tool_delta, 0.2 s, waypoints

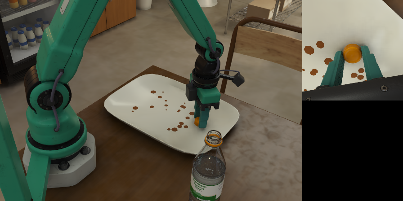R 142 599 731, 0 100 0, 20 0 -98, 31. Camera 626, 1 59 81, 100 -1 0

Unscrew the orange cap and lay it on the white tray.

R500500501500500500469
